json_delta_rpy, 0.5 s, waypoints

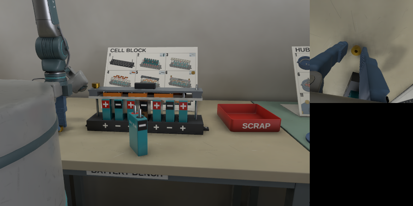R 462 -48 821, 0 1 -100, 98 -18 0, 37. Base. Camera -311 -275 1079, 96 -11 -25, -12 -99 -1

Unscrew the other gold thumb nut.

{"arm": {"position": {"x": 7.7, "y": -46.2, "z": 130.2}, "rotation": {"roll": 0.1, "pitch": 0.2, "yaw": -24.5}}, "base": {"forward": 0.1, "left": -0.1, "turn_left": 0.0}}
